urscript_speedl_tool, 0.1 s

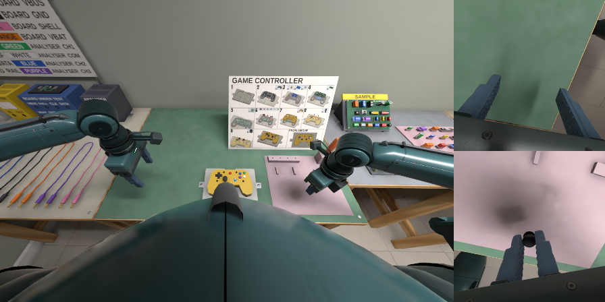R 286 473 213, 2 100 0, 89 -2 46, 16. L -258 408 243, 0 100 0, -1 0 -100, 74. Base. Head 0 52. Camera 536, 0 78 62, 100 0 0

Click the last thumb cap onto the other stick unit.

speedl(in_tool([0.154, -0.188, -0.025, 0.03, 0.01, -0.04]), a=5) # right
rq_move(233) # right
speedl(in_tool([0.000, 0.000, 0.000, 0.00, 0.00, 0.00]), a=5) # left
rq_move(83) # left
set_base([0.000, 0.000, 0.00])
set_head([0.00, 0.00])
